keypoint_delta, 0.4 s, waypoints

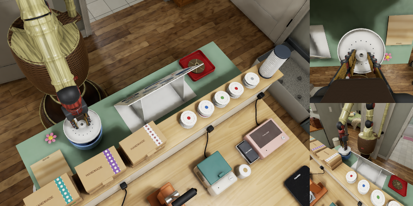R -241 1163 465, 1 100 -1, -83 0 -56, 39. Base. Camera 2114, 7 89 44, 100 -8 0

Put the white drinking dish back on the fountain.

R500510500468500478532500522 B500500500
